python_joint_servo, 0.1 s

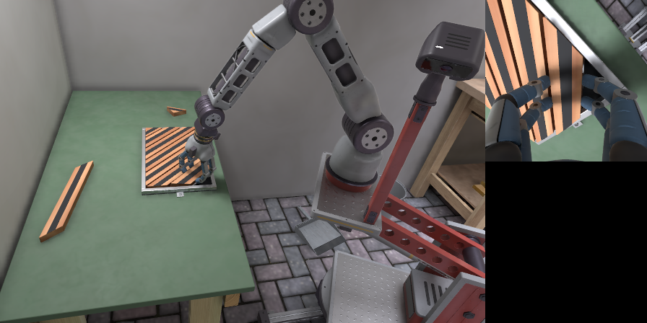R joints -22 34 116 -17 23 -127, 795 168 33, 18 -5 -98, -95 27 -18, 42, tips 19 -29 146, 18 29 146, -18 29 146, -18 -28 146. Torso joints 374. Base. Camera 456 1019 767, 17 -79 -59, -95 -29 11
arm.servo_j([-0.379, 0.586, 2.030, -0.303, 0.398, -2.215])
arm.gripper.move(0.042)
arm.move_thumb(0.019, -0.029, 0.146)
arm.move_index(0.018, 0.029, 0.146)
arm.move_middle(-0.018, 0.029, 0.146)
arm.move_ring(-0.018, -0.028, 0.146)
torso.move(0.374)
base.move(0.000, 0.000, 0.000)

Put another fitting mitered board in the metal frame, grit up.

arm.servo_j([-0.376, 0.585, 2.024, -0.282, 0.409, -2.229])
arm.gripper.move(0.041)
arm.move_thumb(0.019, -0.028, 0.146)
